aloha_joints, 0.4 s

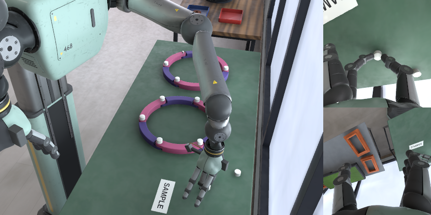R joints 1 136 4 110 -75 44 27, 398 -468 439, 0 0 -100, 0 100 0, 126, tips 0 -75 145, 23 74 147, 0 74 147, -23 74 147. L joints 82 3 -112 57 -63 8 50, 596 17 24, -1 -7 -100, 13 99 -7, 15, tips 0 18 144, 23 -95 135, 0 -15 146, -23 -97 134. Torso joints 814. Base. Camera 849 -692 934, -41 67 -62, 85 52 1
[1.424, 0.059, -1.962, 1.002, -1.097, 0.132, 0.869, 0.12, 0.000, 0.018, 0.144, 0.023, -0.095, 0.135, 0.000, -0.015, 0.146, -0.023, -0.097, 0.134, 0.026, 2.368, 0.061, 1.923, -1.312, 0.768, 0.473, 1.00, 0.000, -0.075, 0.145, 0.023, 0.074, 0.147, 0.000, 0.074, 0.147, -0.023, 0.074, 0.147, 0.814, 0.000, 0.000, 0.000]

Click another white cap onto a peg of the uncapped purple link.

[1.525, 0.158, -1.931, 1.193, -1.149, 0.133, 0.940, 0.00, 0.000, 0.008, 0.140, 0.023, -0.086, 0.142, 0.000, 0.001, 0.139, -0.023, -0.089, 0.139, 0.027, 2.369, 0.062, 1.924, -1.313, 0.769, 0.473, 1.00, 0.000, -0.075, 0.145, 0.023, 0.074, 0.147, 0.000, 0.074, 0.147, -0.023, 0.074, 0.147, 0.814, 0.000, 0.000, 0.000]
